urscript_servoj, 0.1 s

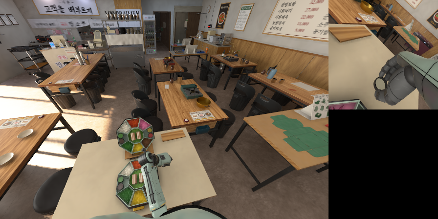R joints -59 0 104 -38 -98 77, 395 292 898, 1 -1 -100, 91 -42 1, 36, tips 20 28 148, 31 84 150, 8 84 149, -14 51 67. Torso joints 773. Base. Head 38 40. Camera 97 52 1764, 60 47 -64, 61 -79 0
servoj([-1.0376, 0.0046, 1.8068, -0.6588, -1.7021, 1.3446])
rq_move(174)
set_thumb([0.020, 0.028, 0.148])
set_index([0.031, 0.084, 0.150])
set_middle([0.008, 0.084, 0.149])
set_ring([-0.014, 0.051, 0.067])
set_torso([0.773])
set_base([0.000, 0.000, 0.0000])
set_head([0.6620, 0.6978])

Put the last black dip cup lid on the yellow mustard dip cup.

servoj([-1.1482, -0.0122, 1.8263, -0.6567, -1.7568, 1.4047])
rq_move(206)
set_thumb([0.020, 0.035, 0.147])
set_index([0.030, 0.081, 0.149])
set_middle([0.008, 0.081, 0.148])
set_ring([-0.014, 0.052, 0.067])
set_base([0.000, 0.000, -0.0004])
